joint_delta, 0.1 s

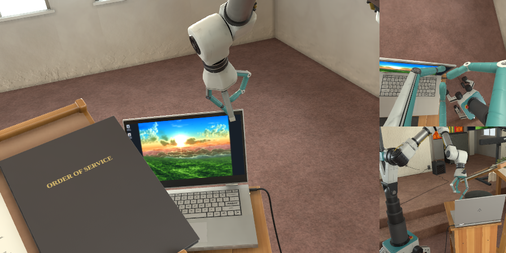R joints 130 8 107 125 46 30 -43, 180 -649 964, -36 -26 -90, -50 86 -5, 10, tips 0 2 199, 14 8 146, -14 8 146. Torso joints 339. Base. Camera 770 84 1472, -46 -74 -50, -81 58 -12

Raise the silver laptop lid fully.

R488592488460553465533499t500499500i501499500m500500501 B500500500
